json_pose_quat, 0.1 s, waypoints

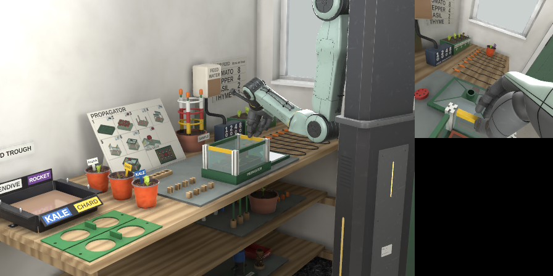R 561 -38 155, 31 10 -95, 32 -95 1, 9, tips 20 41 148, 31 69 150, 8 69 150, -13 52 67. Camera -1167 1240 684, 83 -51 -25, -52 -85 -1
{"arm": {"position": [0.561, -0.038, 0.155], "rotation": [0.023, -0.973, -0.160, -0.162], "gripper": 0.009, "thumb": [0.020, 0.041, 0.148], "index": [0.031, 0.069, 0.150], "middle": [0.008, 0.069, 0.150], "ring": [-0.013, 0.052, 0.067]}}

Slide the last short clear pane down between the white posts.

{"arm": {"position": [0.577, -0.052, 0.177], "rotation": [0.025, -0.972, -0.161, -0.169], "gripper": 0.023, "thumb": [0.020, 0.035, 0.148], "index": [0.031, 0.077, 0.150], "middle": [0.008, 0.076, 0.150], "ring": [-0.013, 0.049, 0.074]}}
